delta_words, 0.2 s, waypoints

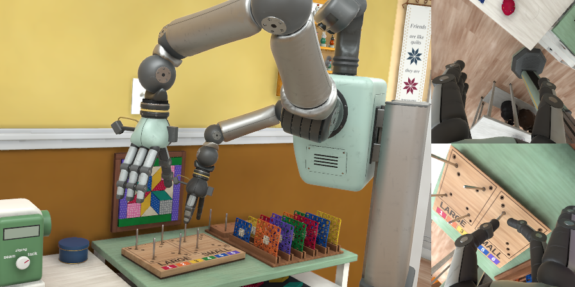R -59 529 1791, -23 95 -23, 12 26 96, 13, tips 0 -16 144, 23 100 131, 0 15 147, -23 102 129. L -117 253 1069, 0 100 0, 41 0 91, 126, tips 0 76 145, 23 -74 147, 0 -74 147, -23 -74 147. Base. Camera 635, 1 14 99, 100 -8 0

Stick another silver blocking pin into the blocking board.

R right 1 down 1 tipaway 1 tipright 1 open 3t500498503i500503497m500500500r500500500 L left 1 away 1 tipaway 0 B500500500
